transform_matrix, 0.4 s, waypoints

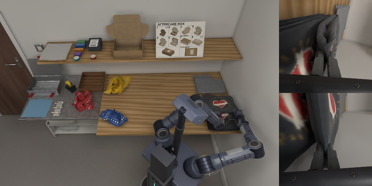R 720 -103 937, 72 52 -46, 33 33 88, 7. L 590 27 937, 72 51 -47, 33 33 88, 7. Base. Camera -611 -313 2449, 44 49 -75, 72 -70 -3
right matrix: -0.614 0.332 0.716 0.720 0.787 0.331 0.521 -0.103 -0.064 0.883 -0.464 0.937; gripper: 0.007
left matrix: -0.608 0.333 0.721 0.590 0.791 0.332 0.514 0.027 -0.068 0.882 -0.466 0.937; gripper: 0.007
base: 0.000 0.000 0.000

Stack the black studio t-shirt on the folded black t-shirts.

right matrix: -0.614 0.332 0.716 0.684 0.787 0.329 0.522 -0.140 -0.062 0.884 -0.463 0.897; gripper: 0.004
left matrix: -0.608 0.333 0.720 0.553 0.791 0.332 0.514 -0.010 -0.068 0.882 -0.466 0.897
